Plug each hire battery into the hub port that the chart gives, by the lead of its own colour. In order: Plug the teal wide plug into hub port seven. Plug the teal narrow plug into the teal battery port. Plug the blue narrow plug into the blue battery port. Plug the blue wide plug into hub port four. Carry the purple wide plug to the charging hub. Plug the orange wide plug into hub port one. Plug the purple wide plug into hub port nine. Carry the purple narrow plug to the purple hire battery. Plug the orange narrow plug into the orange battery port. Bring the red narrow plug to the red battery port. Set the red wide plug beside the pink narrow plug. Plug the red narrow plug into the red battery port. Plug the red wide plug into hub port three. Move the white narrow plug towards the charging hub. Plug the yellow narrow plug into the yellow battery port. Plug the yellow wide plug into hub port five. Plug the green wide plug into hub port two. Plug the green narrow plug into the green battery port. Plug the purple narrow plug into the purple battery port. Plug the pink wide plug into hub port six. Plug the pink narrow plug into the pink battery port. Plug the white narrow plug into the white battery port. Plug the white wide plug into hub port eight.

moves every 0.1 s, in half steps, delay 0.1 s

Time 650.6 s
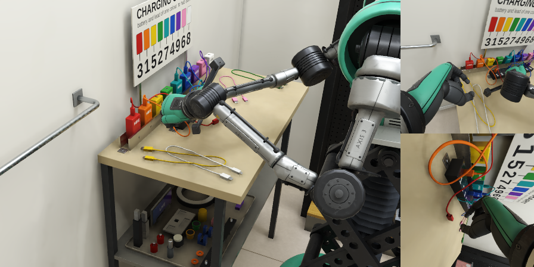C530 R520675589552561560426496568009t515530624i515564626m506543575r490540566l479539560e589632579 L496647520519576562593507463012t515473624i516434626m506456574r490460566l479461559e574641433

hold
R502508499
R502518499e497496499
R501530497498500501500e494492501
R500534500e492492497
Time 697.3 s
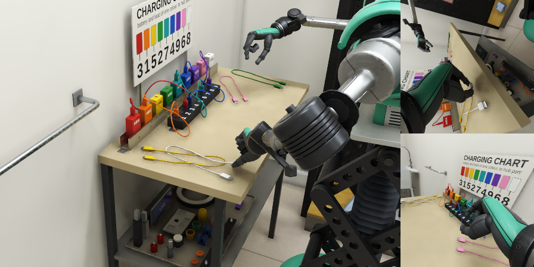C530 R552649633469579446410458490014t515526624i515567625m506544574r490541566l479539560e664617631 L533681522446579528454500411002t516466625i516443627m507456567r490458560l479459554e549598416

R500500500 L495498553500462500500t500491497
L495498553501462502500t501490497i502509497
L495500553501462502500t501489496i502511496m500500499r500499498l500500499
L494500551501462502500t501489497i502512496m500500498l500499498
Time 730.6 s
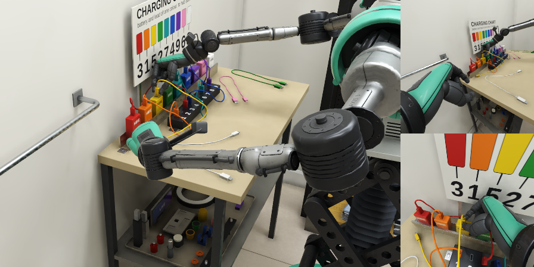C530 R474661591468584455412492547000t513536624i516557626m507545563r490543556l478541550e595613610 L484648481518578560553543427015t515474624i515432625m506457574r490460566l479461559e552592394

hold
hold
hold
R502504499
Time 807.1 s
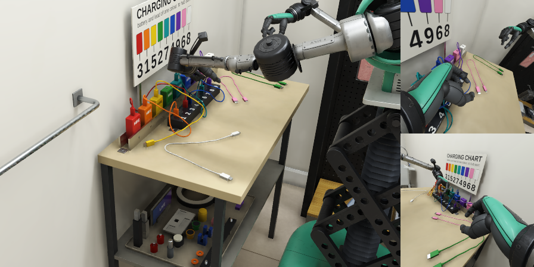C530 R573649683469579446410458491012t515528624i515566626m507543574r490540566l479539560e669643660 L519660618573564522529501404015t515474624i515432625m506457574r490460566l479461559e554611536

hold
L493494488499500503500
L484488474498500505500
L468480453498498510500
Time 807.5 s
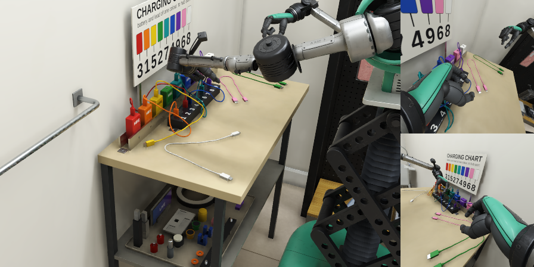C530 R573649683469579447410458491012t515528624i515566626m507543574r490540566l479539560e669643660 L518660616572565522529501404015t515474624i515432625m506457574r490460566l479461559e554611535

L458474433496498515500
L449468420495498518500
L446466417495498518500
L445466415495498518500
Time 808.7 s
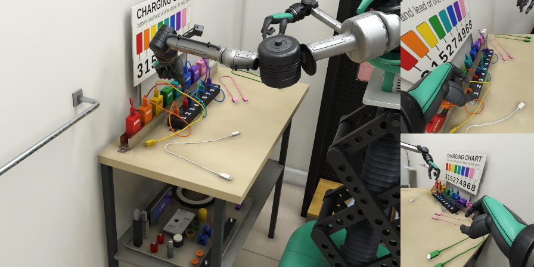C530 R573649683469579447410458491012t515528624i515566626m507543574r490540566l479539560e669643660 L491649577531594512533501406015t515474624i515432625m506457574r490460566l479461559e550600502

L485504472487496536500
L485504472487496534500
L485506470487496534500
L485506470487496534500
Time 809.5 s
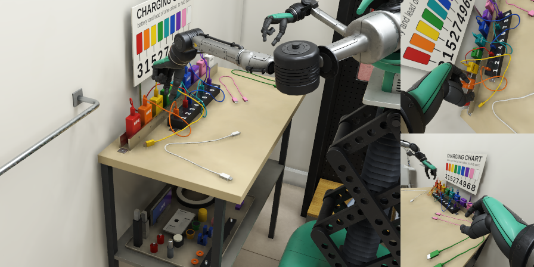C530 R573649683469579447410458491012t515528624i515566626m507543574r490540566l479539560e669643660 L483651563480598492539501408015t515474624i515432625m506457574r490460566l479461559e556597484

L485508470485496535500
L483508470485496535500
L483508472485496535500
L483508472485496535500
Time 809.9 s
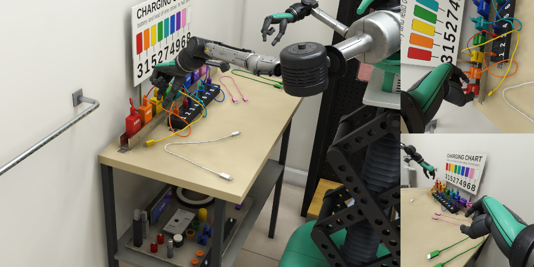C530 R573649683469579447410458491012t515528624i515566626m507543574r490540566l479539560e669643660 L478653557456588481541500409015t515474624i515432625m506457574r490460566l479461559e559595479

L483510470485498535500
L484514474486498532500
L488520477486498528500
L491532484490498522500
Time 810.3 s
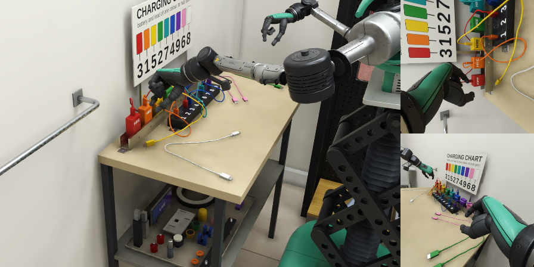C530 R573649683469579447410458490012t515528624i515566626m507543574r490540566l479539560e669643660 L475655551438573471543501410015t515474624i515432625m506457574r490460566l479461559e562598476

L494544492494498516500
L498552496496498511500
L500556500494500507500
L500554500496500506500
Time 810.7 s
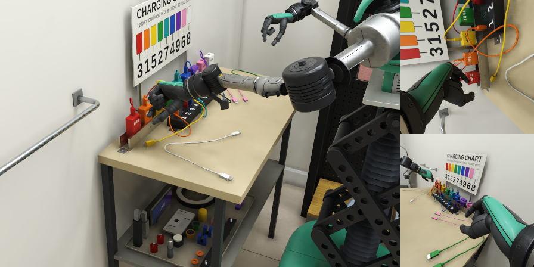C530 R573649683469579447410458491012t515528624i515566626m507543574r490540566l479539560e669643660 L473663549432565467544501410015t515474624i515432625m506457574r490460566l479461559e563603477

L502550499498500505500
L502538499
L500524500499500503500
L500510500
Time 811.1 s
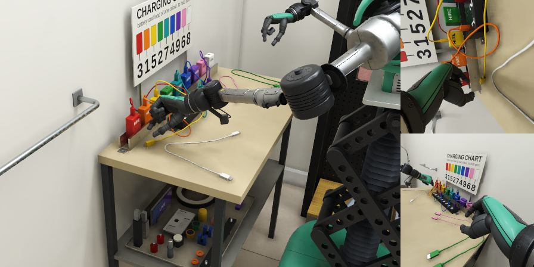C530 R573649683469579447410458491012t515528624i515566626m507543574r490540566l479539560e669643660 L473674549429562466544500410015t515474624i515432625m506457574r490460566l479461559e563609480

hold
hold
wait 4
L498498501
hold
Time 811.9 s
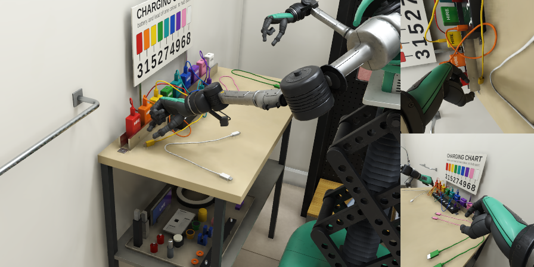C530 R573649683469579447410458491012t515528624i515566626m507543574r490540566l479539560e669643660 L473675549429561466544500410015t515474624i515432625m506457574r490460566l479461559e563610481

hold
hold
L502514499500490500500
L504526498500482500500e494516520
L504528500500484500500
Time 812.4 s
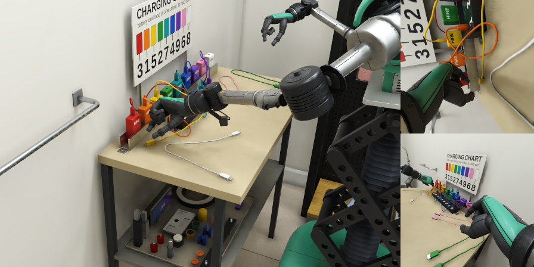C530 R573649683469579447410458490012t515528624i515566626m507543574r490540566l479539560e669643660 L473675549430561464546501411015t515474624i515432625m506457574r490460566l479461559e563611482

L503520501498492501500
L502516499498496501500
L501512497
L502506495
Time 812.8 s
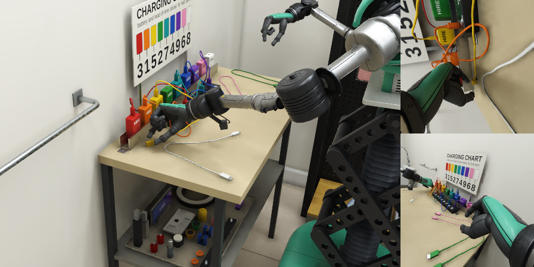C530 R573649683469579447410458491012t515528624i515566626m507543574r490540566l479539560e669644660 L474680548433561458553500415015t515474624i515432625m506457574r490460566l479461559e562613485

L504502494
L505500491
L507498490
L509498490
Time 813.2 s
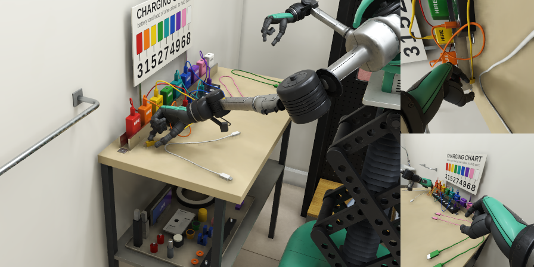C530 R573649683469579447410458491012t515528624i515566626m507543574r490540566l479539560e669644660 L474681547433561458553500415015t515474624i515432625m506457574r490460566l479461559e563614484

L506500489
L506504489
L507504490
L507506490
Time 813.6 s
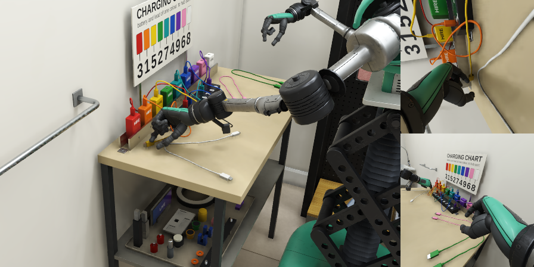C530 R573649683469579447410458491012t515528624i515566626m507543574r490540566l479539560e669644660 L476682545433561458553500415015t515474624i515432625m506457574r490460566l479461559e564613482

L505504491
L503494497
L498482501
L492474512
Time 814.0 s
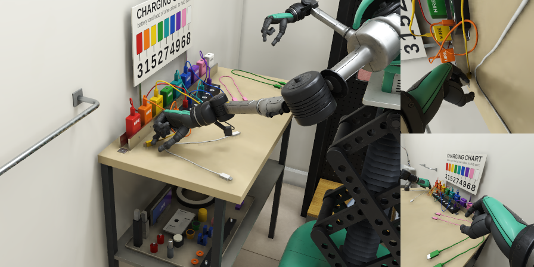C530 R573649683469579447410458491012t515528624i515566626m507543574r490540566l479539560e669644660 L477682543433561458553500415015t515474624i515432625m506457574r490460566l479461559e565613481

L486470523
L483472527
L484476522
L493488514
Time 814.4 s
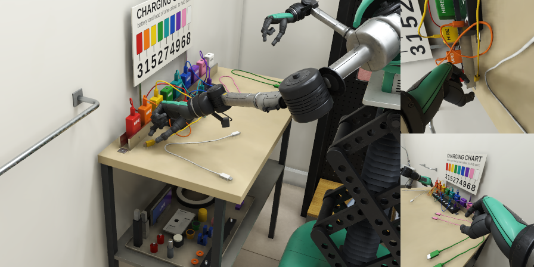C530 R573649683469579447410458491012t515528624i515566626m507543574r490540566l479539560e669644660 L474676547433561458553500415015t515474624i515432625m506457574r490460566l479461559e563612482

hold
L500500500
hold
hold
L503514497502498499500
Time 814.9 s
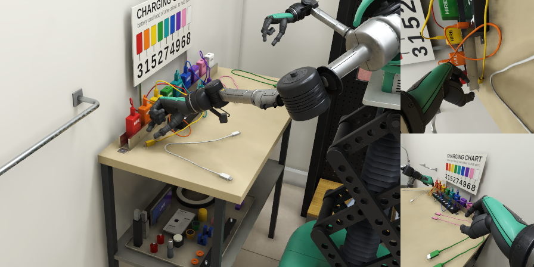C530 R573649683469579447410458491012t515528624i515566626m507543574r490540566l479539560e669644660 L473675549433561458553500415015t515474624i515432625m506457574r490460566l479461559e562612484

L504528494
L504532494500498500500
L503524497
L501518497
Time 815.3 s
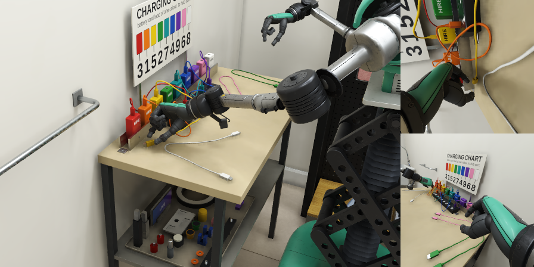C530 R573649683469579447410458491012t515528624i515566626m507543574r490540566l479539560e669644660 L474679548434562458554501416015t515474624i515432625m506457574r490460566l479461559e563614484

L500512500
hold
Li500501500
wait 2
L503502497i500501500
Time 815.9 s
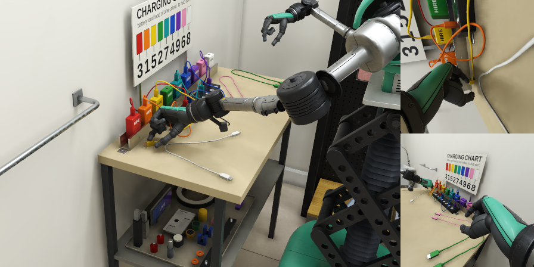C530 R573649683469579447410458491012t515528624i515566626m507543574r490540566l479539560e669644660 L474682548434561457554501416015t515474624i515432625m506457574r490460566l479461559e563615485

L505500491
L508500488
L507500486
L508502488i500502500
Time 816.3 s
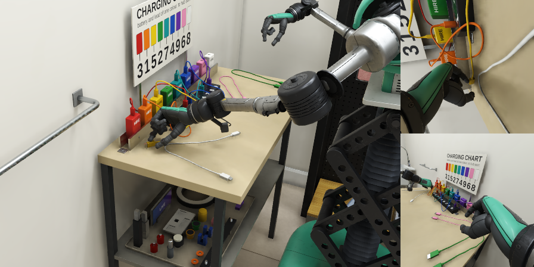C530 R573649683469579447410458491012t515528624i515566626m507543574r490540566l479539560e669644660 L475682547434561457554501416015t515474624i515431626m506457574r490460566l479461559e563615484

L506504489
L506506489e499492494
L506508489i501504499e500492496
L505510491i501505499
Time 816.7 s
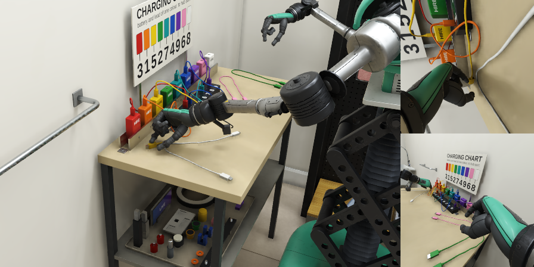C530 R573649683469579447410458491012t515528624i515566626m507543574r490540566l479539560e669644660 L476682545433561458554501416016t515474624i514430626m506457574r490460566l479461559e564614482

L503514492i501505499
L504514494
Li502507499
Li502508499
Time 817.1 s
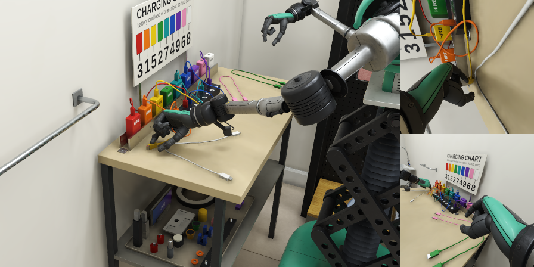C530 R574649683469579447410458491012t515528624i515566626m507543574r490540566l479539560e669643660 L477683544433561458554502416016t515474624i514429626m506456575r490460566l479461559e565613482

Li502509498
Li502509498
Li502510498
hold
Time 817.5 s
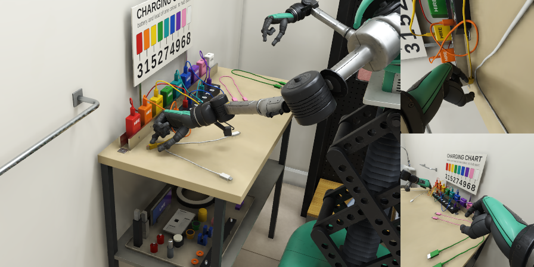C530 R573649683469579447410458491012t515528624i515566626m507543574r490540566l479539560e669643660 L477683544433561458554502416016t515474624i514429625m506456575r490460566l479461559e565613482

L502508495i503511498
L502504495i503512498
hold
hold
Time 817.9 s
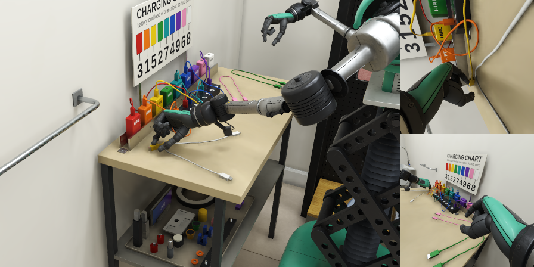C530 R573649683469579447410458491012t515528624i515566626m507543574r490540566l479539560e669643660 L477682543433561458554501416013t515474624i516436624m506457575r490460566l479461559e565613481

Li501504500
hold
Li501503500
Li501502500
L499506498i500501500
L495506504i500500499
L491506508i500499500
L489506509i500498500
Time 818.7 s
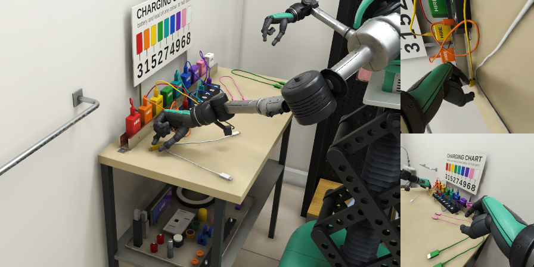C530 R573649683469579447410458490012t515528624i515566626m507543574r490540566l479539560e669643660 L477682544433561457554501416012t515474624i516437625m506457575r490460566l479461559e564613482

L491506508i500496501
L492508506
L494508507
L492504508i500499500
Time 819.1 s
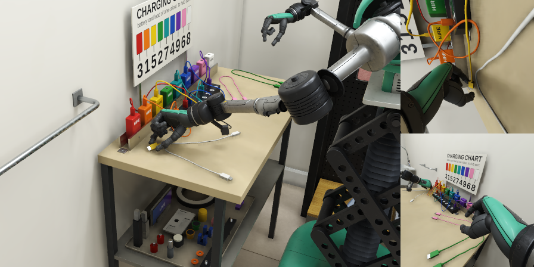C530 R573649683469579447410458491012t515528624i515566626m507543574r490540566l479539560e669643660 L475684545434561457554500416014t515474624i516434625m506456575r490460566l479461559e563614484

L492504508
L492504508
L494504507
L495492504
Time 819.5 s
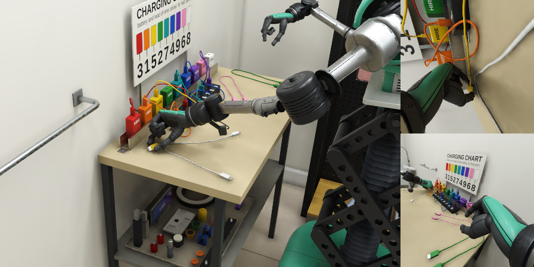C530 R573649683469579447410458490012t515528624i515566626m507543574r490540566l479539560e669643660 L474685547434561457554500416014t515474624i516433625m506456575r490460566l479461559e563615486

L497480503
L501468497
L506462493
L506462493
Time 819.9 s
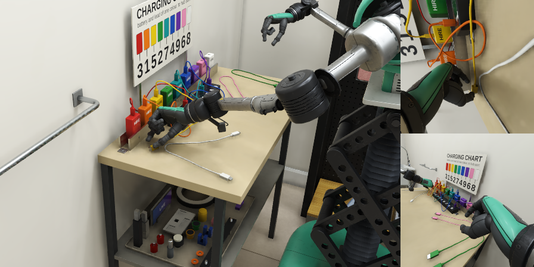C530 R573649683469579447410458491012t515528624i515566626m507543574r490540566l479539560e669643660 L473682548434561457554500416014t515474624i516433625m506456575r490460566l479461559e562614486

L505470496
L504484498
hold
hold
